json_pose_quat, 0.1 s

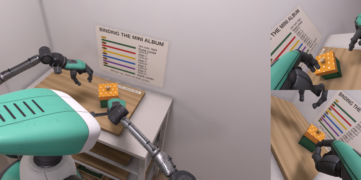R 425 178 123, 13 21 -97, 52 82 25, 0, tips 32 78 94, 29 110 122, 6 40 64, -10 38 59, -22 38 54. L 403 376 209, 17 -8 -98, -96 22 -18, 35, tips 15 -22 124, 24 -71 126, 6 -72 125, -10 -40 66, -22 -39 60. Base. Camera 15 -431 925, 50 56 -66, 76 -65 2
{"right": {"position": [0.425, 0.178, 0.123], "rotation": [0.034, 0.278, 0.952, 0.123], "gripper": 0.000, "thumb": [0.032, 0.078, 0.094], "index": [0.029, 0.110, 0.122], "middle": [0.006, 0.040, 0.064], "ring": [-0.010, 0.038, 0.059], "little": [-0.022, 0.038, 0.054]}, "left": {"position": [0.403, 0.376, 0.209], "rotation": [0.042, -0.618, 0.781, -0.082], "gripper": 0.035, "thumb": [0.015, -0.022, 0.124], "index": [0.024, -0.071, 0.126], "middle": [0.006, -0.072, 0.125], "ring": [-0.010, -0.040, 0.066], "little": [-0.022, -0.039, 0.060]}, "base": [0.000, 0.000, 0.000]}

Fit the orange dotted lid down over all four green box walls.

{"right": {"position": [0.426, 0.178, 0.122], "ring": [-0.010, 0.038, 0.058]}, "left": {"position": [0.401, 0.377, 0.209], "rotation": [0.039, -0.618, 0.781, -0.082], "index": [0.024, -0.072, 0.126], "middle": [0.006, -0.071, 0.125], "ring": [-0.010, -0.040, 0.065], "little": [-0.021, -0.039, 0.060]}}
